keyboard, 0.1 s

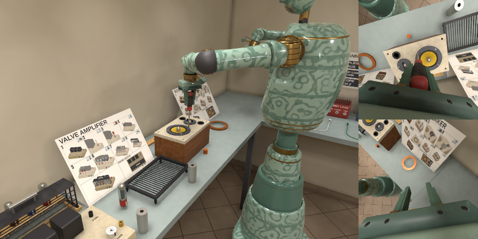R 447 341 1750, -41 89 -18, -39 1 92, 40. L 54 443 1243, -1 100 1, -87 0 -50, 29. Base. Camera 735, 0 40 92, 100 0 0

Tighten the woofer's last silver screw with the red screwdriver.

L> e12 x28
